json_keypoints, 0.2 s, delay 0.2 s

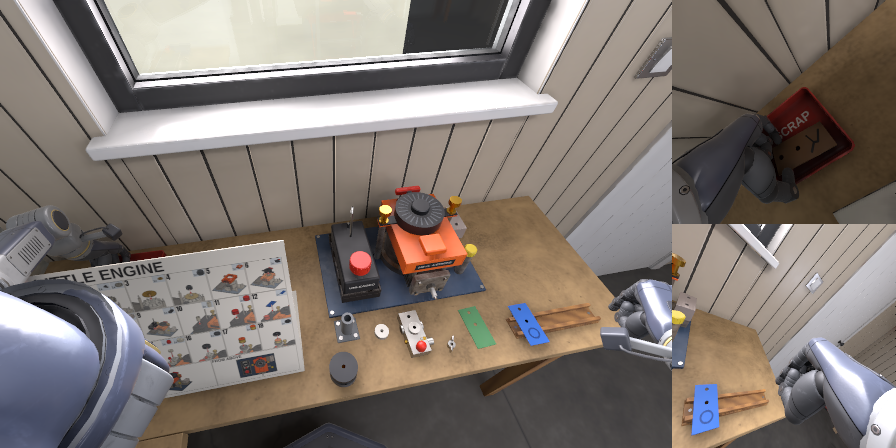R 483 -364 188, 41 -6 -91, 91 -10 41, 0, tips 21 44 80, 17 48 125, 6 44 74, -10 40 66, -22 38 60. L 299 663 14, -36 -19 -91, -82 -41 40, 25, tips 16 -19 107, 16 -75 108, 6 -45 62, -10 -43 56, -22 -42 51. Base. Camera 105 26 687, 61 21 -76, 32 -95 0
{"right": {"points": [434.5, -356.2, 297.7, 474.2, -362.7, 184.2, 492.3, -364.7, 192.4], "thumb": [21.1, 43.8, 80.4], "index": [17.2, 47.9, 124.5], "middle": [6.1, 43.5, 74.3], "ring": [-10.0, 40.0, 65.8], "little": [-21.9, 38.4, 59.8]}, "left": {"points": [341.8, 685.4, 124.2, 280.2, 653.7, 23.6, 317.1, 672.4, 5.3], "thumb": [16.0, -19.4, 107.0], "index": [16.5, -74.8, 108.0], "middle": [6.2, -44.6, 62.5], "ring": [-10.5, -42.8, 56.1], "little": [-22.1, -42.1, 50.8]}, "base": [0.0, 0.0, 0.000]}

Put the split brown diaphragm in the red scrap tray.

{"right": {"points": [433.6, -356.9, 298.4, 473.4, -363.2, 184.9, 491.5, -365.2, 193.1], "thumb": [20.8, 44.1, 80.2], "index": [16.6, 48.5, 125.0], "middle": [6.0, 43.6, 74.9], "ring": [-10.0, 40.0, 65.7], "little": [-21.8, 38.4, 59.7]}, "left": {"points": [341.8, 684.6, 124.8, 286.1, 656.1, 21.3, 310.8, 668.6, 9.0], "thumb": [15.7, -29.9, 103.1], "index": [18.4, -63.6, 104.1], "middle": [6.2, -44.6, 62.4], "ring": [-10.7, -43.1, 56.0], "little": [-21.4, -41.3, 51.4]}, "base": [-0.1, 0.2, 0.001]}
